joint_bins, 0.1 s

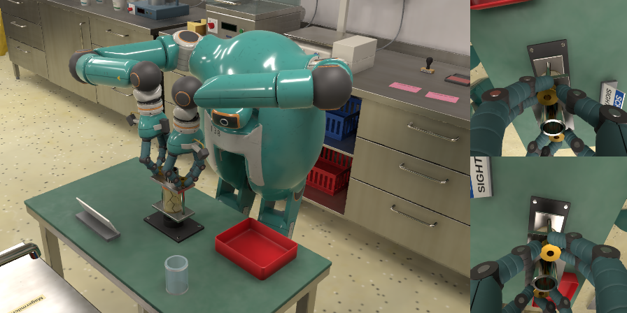R joints 90 44 -61 107 94 -93 -101, 409 -39 156, -1 11 -99, -100 -4 0, 12, tips 0 -16 144, 12 7 143, -12 19 146. L joints 108 50 -86 103 -71 76 50, 424 52 156, -5 -11 -99, 92 -39 0, 9, tips 0 16 144, 12 -3 143, -12 -18 146. Torso joints 478. Base. Camera 1246 704 763, -75 -47 -46, -54 84 3

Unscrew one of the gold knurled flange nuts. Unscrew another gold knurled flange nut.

128 124 128 121 130 124 80 0 128 126 128 128 128 128 128 129 128 132 129 123 133 125 122 176 0 128 131 129 128 126 129 128 126 129 129 128 128 128
